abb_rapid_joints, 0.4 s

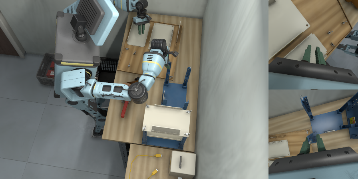R joints 115 23 -86 90 -101 94 80, 554 -97 269, 33 -8 -94, -23 -97 0, 22. L joints 49 58 -31 105 -90 92 -36, 423 313 95, -6 -44 -90, -92 -32 21, 17. Torso joints 485. Base. Camera 298 -1035 1778, 2 46 -89, 100 -8 -2
T_ROB_R: MoveAbsJ [114.7,22.7,-86.1,90.2,-101.0,94.0,79.8], vmax, fine, tool0;
T_ROB_R: g_MoveTo 21.8;
T_ROB_L: MoveAbsJ [49.3,58.2,-30.9,104.6,-89.6,92.5,-36.0], vmax, fine, tool0;
T_ROB_L: g_MoveTo 16.5;
Set_torso [484.6];
Set_base [0.0,0.0,0.0];

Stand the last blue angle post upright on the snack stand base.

T_ROB_R: MoveAbsJ [114.7,22.7,-86.1,90.2,-101.0,94.0,79.7], vmax, fine, tool0;
T_ROB_R: g_MoveTo 0.0;
T_ROB_L: MoveAbsJ [36.9,72.2,-26.8,109.3,-86.0,86.6,-70.6], vmax, fine, tool0;
Set_base [0.0,-0.2,0.0];
